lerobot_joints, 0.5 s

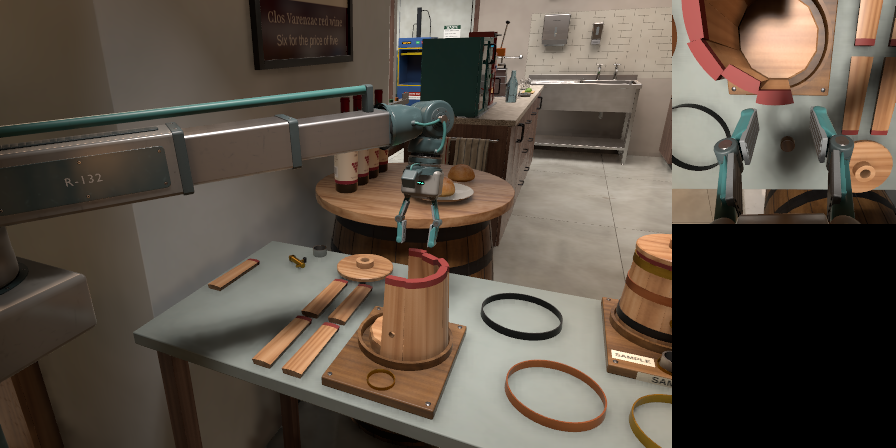R joints 39 92 154 154 -8 -102 137, 595 -486 202, -22 1 -98, -5 100 2, 48. Torso joints 702. Base. Camera -225 -718 557, 84 42 -36, 44 -90 -2
{"j1.pos": 39.3, "j2.pos": 92.4, "j3.pos": 154.4, "j4.pos": 154.4, "j5.pos": -7.9, "j6.pos": -102.2, "j7.pos": 136.7, "grip.pos": 50, "t1.pos": 702.2, "forward.pos": 0.0, "left.pos": 0.0, "turn_left.pos": 0.0}

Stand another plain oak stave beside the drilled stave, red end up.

{"j1.pos": 29.0, "j2.pos": 91.6, "j3.pos": 134.2, "j4.pos": 134.2, "j5.pos": -7.5, "j6.pos": -105.4, "j7.pos": 100.5, "grip.pos": 50, "t1.pos": 702.2, "forward.pos": 0.0, "left.pos": -0.1, "turn_left.pos": 0.0}
